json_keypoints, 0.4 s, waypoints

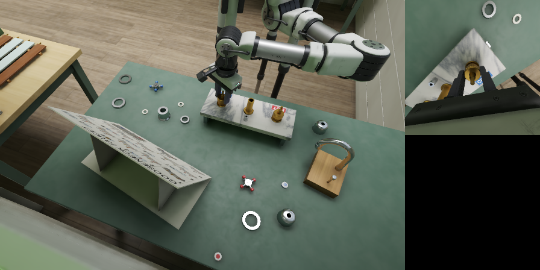R 493 -227 112, 0 -1 -100, -80 -60 1, 34. Base. Camera 1040 -330 719, -54 3 -84, 6 100 0
{"arm": {"points": [493.5, -226.3, 231.9, 514.6, -211.1, 111.6, 471.3, -243.6, 112.1]}, "base": [0.0, 0.0, 0.000]}

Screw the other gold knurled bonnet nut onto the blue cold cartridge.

{"arm": {"points": [493.5, -225.4, 231.0, 503.7, -227.5, 111.0, 483.8, -226.1, 110.9]}, "base": [-0.1, -0.2, 0.000]}
